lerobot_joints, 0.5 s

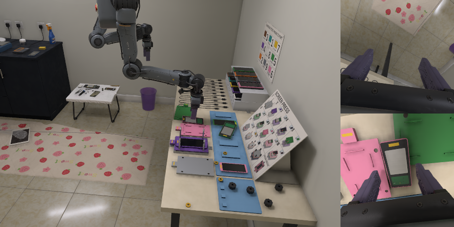R joints -2 -3 18 89 11 -90 -11, 389 -345 63, -4 6 -100, 31 95 5, 73. L joints -32 -1 9 134 16 -103 -23, 240 311 195, 0 0 -100, 0 100 0, 94. Torso joints 619. Base. Camera -107 -1540 828, 24 82 -52, 96 -27 3
{"right_j1.pos": -1.7, "right_j2.pos": -3.4, "right_j3.pos": 17.9, "right_j4.pos": 89.5, "right_j5.pos": 10.8, "right_j6.pos": -89.9, "right_j7.pos": -11.0, "right_grip.pos": 78, "left_j1.pos": -31.8, "left_j2.pos": -1.3, "left_j3.pos": 8.5, "left_j4.pos": 133.7, "left_j5.pos": 15.7, "left_j6.pos": -102.5, "left_j7.pos": -23.3, "left_grip.pos": 100, "t1.pos": 619.4, "forward.pos": 0.0, "left.pos": 0.0, "turn_left.pos": 0.0}

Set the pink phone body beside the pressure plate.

{"right_j1.pos": 1.7, "right_j2.pos": -4.3, "right_j3.pos": 21.0, "right_j4.pos": 80.4, "right_j5.pos": 9.9, "right_j6.pos": -85.1, "right_j7.pos": -11.9, "right_grip.pos": 78, "left_j1.pos": -31.7, "left_j2.pos": -1.3, "left_j3.pos": 8.6, "left_j4.pos": 133.7, "left_j5.pos": 15.7, "left_j6.pos": -102.6, "left_j7.pos": -23.3, "left_grip.pos": 100, "t1.pos": 619.4, "forward.pos": 0.1, "left.pos": -0.1, "turn_left.pos": 0.0}
